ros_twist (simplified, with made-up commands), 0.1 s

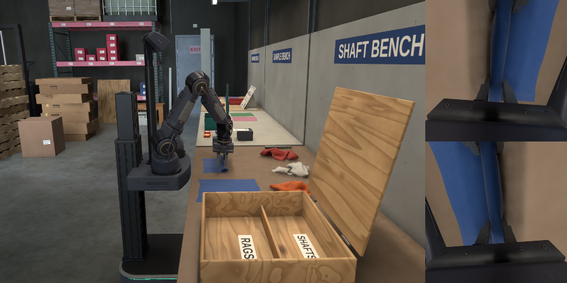R 357 -65 826, -7 0 -100, 100 0 -7, 25. L 356 77 825, -7 0 -100, -100 -1 7, 26. Base. Camera 295 -1817 1374, 1 97 -23, 100 -1 -1

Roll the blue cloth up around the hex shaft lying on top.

right_twist: {linear: {x: -0.009, y: 0.001, z: -0.008}, angular: {x: -0.03, y: -0.62, z: -0.02}}
right_gripper: {position: 0.000}
left_twist: {linear: {x: -0.020, y: -0.004, z: 0.001}, angular: {x: 0.03, y: -0.61, z: 0.00}}
left_gripper: {position: 0.000}
cmd_vel: {linear: {x: 0.000, y: 0.000}, angular: {z: 0.00}}
